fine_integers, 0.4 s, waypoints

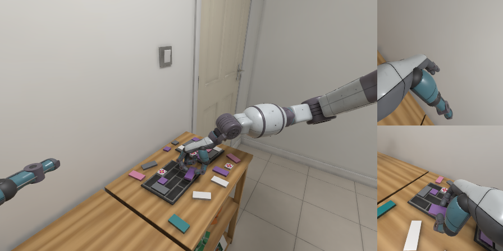R 630 -229 51, 2 40 -92, 100 -7 0, 14, tips 24 33 134, 26 80 136, 9 56 79. L 814 227 384, 36 -93 -9, -93 -37 8, 119, tips 21 13 152, 30 -130 154, 6 -130 154. Camera 455 361 596, 27 -85 -46, -95 -31 2
63028,-22923,5131,-20633,-19306,-4263,1402,2416,3347,13375,2586,8011,13560,868,5568,7890,81387,22709,38385,15822,-9950,13655,11900,2137,1349,15195,2993,-12956,15361,577,-13006,15449

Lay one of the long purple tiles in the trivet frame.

63825,-25153,3634,-22795,-17312,-4710,0,2427,3909,13126,2689,7305,13243,863,5488,7949,81409,22727,38362,15826,-9946,13654,11900,2134,1348,15195,2993,-12955,15362,577,-13005,15450
